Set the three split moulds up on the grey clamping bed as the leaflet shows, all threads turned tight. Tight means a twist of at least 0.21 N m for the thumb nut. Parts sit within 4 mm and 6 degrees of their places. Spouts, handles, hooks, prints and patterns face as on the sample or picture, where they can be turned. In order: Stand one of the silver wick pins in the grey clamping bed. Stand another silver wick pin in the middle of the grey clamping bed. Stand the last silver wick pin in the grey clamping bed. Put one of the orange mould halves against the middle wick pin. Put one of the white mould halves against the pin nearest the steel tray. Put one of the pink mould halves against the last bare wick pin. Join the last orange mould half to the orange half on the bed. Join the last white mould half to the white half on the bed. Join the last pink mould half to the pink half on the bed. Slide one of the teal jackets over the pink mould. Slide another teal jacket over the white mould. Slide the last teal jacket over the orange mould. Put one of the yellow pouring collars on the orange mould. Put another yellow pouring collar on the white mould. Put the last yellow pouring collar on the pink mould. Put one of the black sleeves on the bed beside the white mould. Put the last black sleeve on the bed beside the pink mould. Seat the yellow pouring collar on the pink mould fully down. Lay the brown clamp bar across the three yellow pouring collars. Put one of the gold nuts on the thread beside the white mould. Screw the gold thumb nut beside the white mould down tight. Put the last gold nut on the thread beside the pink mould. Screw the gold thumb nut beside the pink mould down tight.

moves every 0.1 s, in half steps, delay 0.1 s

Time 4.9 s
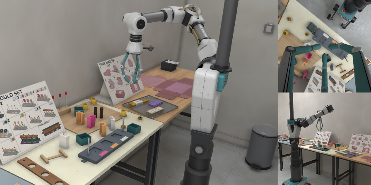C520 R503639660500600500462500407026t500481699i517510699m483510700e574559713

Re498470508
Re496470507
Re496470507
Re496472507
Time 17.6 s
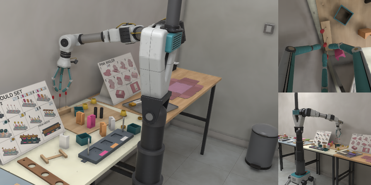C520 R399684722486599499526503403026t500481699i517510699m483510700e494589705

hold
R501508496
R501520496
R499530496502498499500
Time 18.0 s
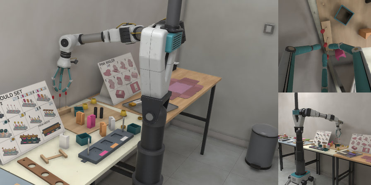C520 R399684722486599500526503403026t500481699i517510699m483510700e494589705

R499532496
R499528496
R503522497
hold
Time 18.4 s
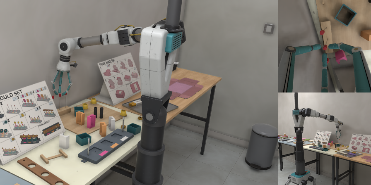C520 R398690722487599500527504404026t500481699i517510699m483510700e493592703

R503504497
hold
hold
hold
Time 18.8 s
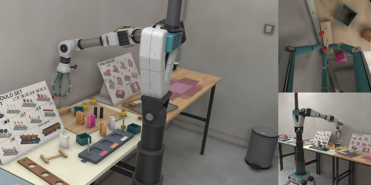C520 R398692722487599501527504404026t500481699i517510699m483510700e492593703

Rt500503500i498499500m503498500
R503498497t500505500i496498500m505497500
Rm505497500
Rt500505500i496498500m505497500
Rt500504500i496498500
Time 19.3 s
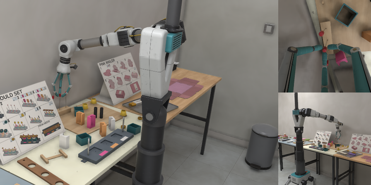C520 R399692722487599501527504404016t500486699i513508699m488507700e492593703

Ri496498500
Rt500502499i497498499m504498498
Rt500507498i492495497m510494496
Rt500512496i486491494m516491493
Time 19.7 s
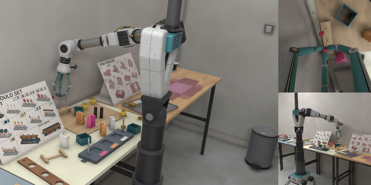C520 R399692722487599501527504404010t500489699i510506699m491505699e492593703

R501492496t500513495i484491493m516491493
R500476498t500510496i487492494m512493495
R502454499t500506498i491494497m509495497
R504436499t500506498i490493496
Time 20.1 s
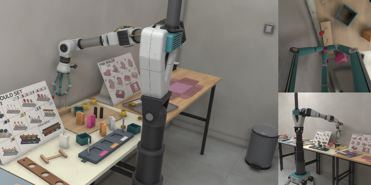C520 R398690722487599501527504404007t500491698i510506699m493504699e492593703

R512428494t500507498m510494496
R533430483m510495496e542462532
R559436468498500500500e564460544
R589448453
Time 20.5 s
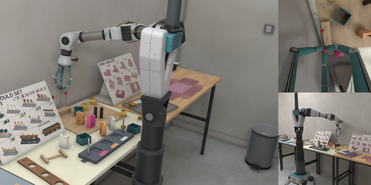C520 R401679721486599501527505404007t500490699i510506699m493504699e496587707

R610458441
R622468434t500508497i488493495m510494496
R625474432i487493494m511494495
R625478432t500509496i487492494m512493495
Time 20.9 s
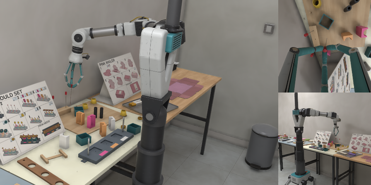C520 R419672712486599501527504404007t500490699i510506699m493504699e514581716

R626482433499500498500i487492494
R627482431t500511496i485491494m514492494
R626484433i484490493m515492493
R625486430
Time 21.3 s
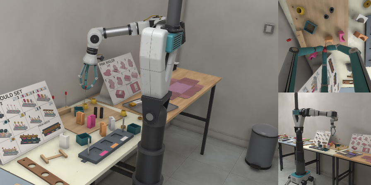C520 R441669701486599501526504404007t500491698i510506699m493504699e533578720

R624496434499500498500
R618514435t500510497i486491494m513493495
R608534443t500507498i489493496m509495497
R585558452499500498500
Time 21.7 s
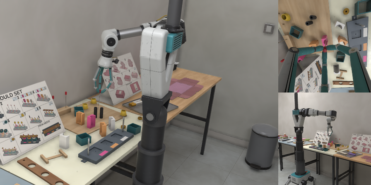C520 R462670691486599500526504404007t500490698i510506699m493504699e551576721

R562574465e528506496
R536574478m510495496e506506499
R517560490
R505534495
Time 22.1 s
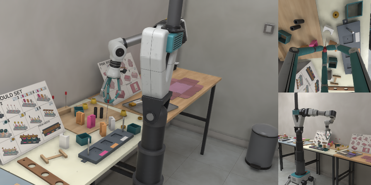C520 R472682686487599500526503404007t500490698i510506699m493504699e556577720

R503514497
hold
hold
hold
R514498483
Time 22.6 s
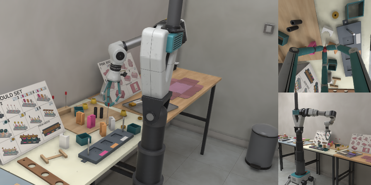C520 R473685685487599500526503404007t500490698i510506699m493504699e555578720

R528498468
R546498451
R557498441
R562498436
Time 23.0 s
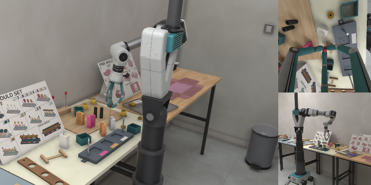C520 R478685680487599500526503404007t500490698i510506699m493504699e557578720

R564498435
R564498435
R564500435
R562498434
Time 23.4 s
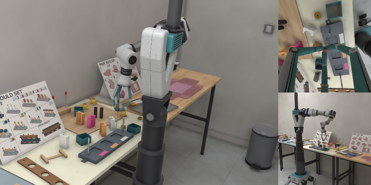C520 R489685670487599500526503404007t500490698i510506699m493504699e562577719

R560498436
R552498444t501507498i488492495m510496496
R543498457
R527498471
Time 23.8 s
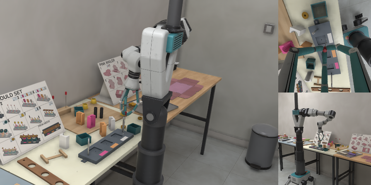C520 R499686660487599500526503404007t500490699i510506699m493504699e564578719

hold
hold
hold
R485498505
